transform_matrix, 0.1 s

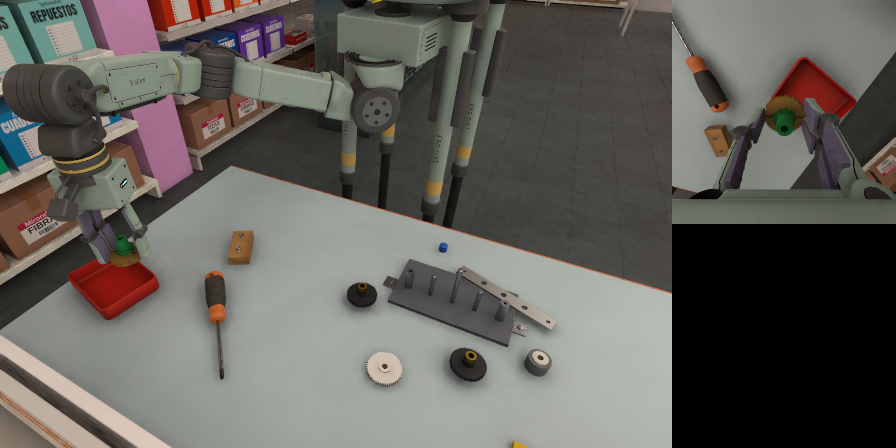R 815 -101 102, -1 1 -100, 53 -85 -1, 48. Base. Camera 1002 440 520, -64 -45 -63, -57 82 0
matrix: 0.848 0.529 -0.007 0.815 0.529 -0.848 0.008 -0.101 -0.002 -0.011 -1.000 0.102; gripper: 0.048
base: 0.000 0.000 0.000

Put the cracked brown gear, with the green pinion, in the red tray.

matrix: 0.891 0.454 0.002 0.836 0.454 -0.891 0.000 -0.134 0.002 0.001 -1.000 0.085; gripper: 0.042
